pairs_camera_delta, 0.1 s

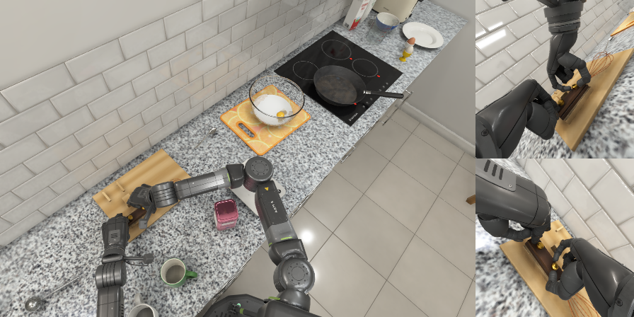R -341 182 1024, -8 51 86, -92 -37 13, 10, tips 18 29 106, 23 65 109, 6 44 65, -10 42 58, -21 41 53. L -393 227 982, -19 0 98, 13 99 2, 0, tips 21 -44 80, 17 -51 125, 6 -44 75, -10 -40 66, -22 -38 60. Base. Camera 1046, 10 -51 -85

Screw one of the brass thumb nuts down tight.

R: position x=-2 y=-2 z=+1 rotation rx=+2.1 ry=-13.1 rz=-20.7 grip=+1 thumb thumb_x=+0 thumb_y=+0 thumb_z=+0 index index_x=-3 index_y=+0 index_z=-1 middle middle_x=+0 middle_y=+0 middle_z=+6 ring ring_x=+0 ring_y=-2 ring_z=+3 little little_x=+0 little_y=-2 little_z=+2 | L: position x=-1 y=+8 z=+13 rotation rx=-1.3 ry=+0.1 rz=-0.2 thumb thumb_x=+0 thumb_y=+0 thumb_z=+0 index index_x=-1 index_y=-1 index_z=+0 middle middle_x=+0 middle_y=+0 middle_z=+0 ring ring_x=+0 ring_y=+0 ring_z=+1 little little_x=+0 little_y=+0 little_z=+0 | base forward=+0 left=+0 turn_left=+0.0
